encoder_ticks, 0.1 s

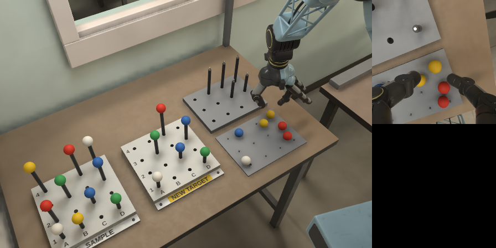R joints -26 40 -22 110 19 35 90, 669 79 887, -2 -6 -100, -12 -99 6, 44, tips 0 -35 176, 30 124 157, 0 33 178, -30 122 159. Torso joints 530. Base. Camera -72 576 1762, 63 -15 -76, -25 -97 -2
1757,2509,1803,3301,2266,2442,3068,44,0,-35,176,30,124,157,0,33,178,-30,122,159,530,0,0,2048

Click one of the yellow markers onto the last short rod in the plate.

1761,2514,1802,3305,2268,2431,3067,44,0,-35,176,30,124,158,0,32,177,-30,125,156,530,0,0,2048
